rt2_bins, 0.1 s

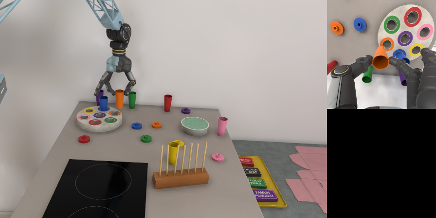R 636 295 146, 1 -1 -100, -97 22 -1, 36, tips 0 -33 175, 30 102 173, 0 27 178, -30 102 173. Camera 452 -1009 687, 27 86 -43, 96 -27 7

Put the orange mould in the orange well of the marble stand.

0 122 126 124 128 129 134 219 128 128 128 128 127 129 128 128 128 128 128 128
